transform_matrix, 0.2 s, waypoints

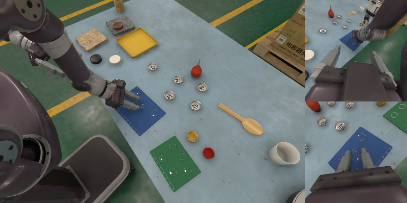R 401 -154 49, 47 -48 -74, -71 -70 0, 33. L 307 68 198, 34 -83 -44, -89 -44 13, 94. Camera 233 -453 627, 33 38 -87, 69 -72 -5
right matrix: 0.518 -0.714 0.470 0.401 -0.531 -0.700 -0.478 -0.154 0.671 -0.002 -0.742 0.049; gripper: 0.033
left matrix: 0.301 -0.890 0.342 0.307 -0.347 -0.436 -0.830 0.068 0.888 0.131 -0.440 0.198; gripper: 0.094

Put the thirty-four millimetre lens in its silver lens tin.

right matrix: 0.535 -0.677 0.505 0.444 -0.495 -0.736 -0.462 -0.160 0.685 -0.003 -0.729 0.060; gripper: 0.031
left matrix: 0.301 -0.890 0.343 0.307 -0.348 -0.437 -0.829 0.068 0.888 0.130 -0.441 0.198
